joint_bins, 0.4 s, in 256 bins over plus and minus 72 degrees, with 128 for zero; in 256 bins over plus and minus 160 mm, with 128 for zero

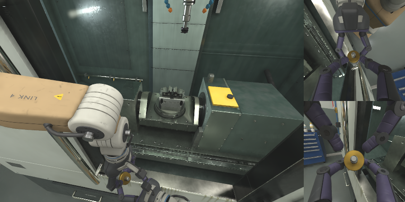R joints -10 18 -58 110 15 -10 91, 308 30 1105, 71 68 -18, 69 -72 0, 28, tips 0 -23 146, 0 22 146. L joints 104 -8 -104 102 -71 10 154, 287 17 1164, 1 0 -100, -69 72 -1, 28, tips 0 23 146, 0 -22 147. Torso joints 748. Base. Head -15 40. Camera 96 -23 1627, 74 -20 -64, -26 -97 0

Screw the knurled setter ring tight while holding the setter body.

128 128 128 128 128 128 128 26 128 128 128 128 128 128 128 126 129 128 127 128 130 57 128 128 128 128 128 128 128 128 128 128 128 128
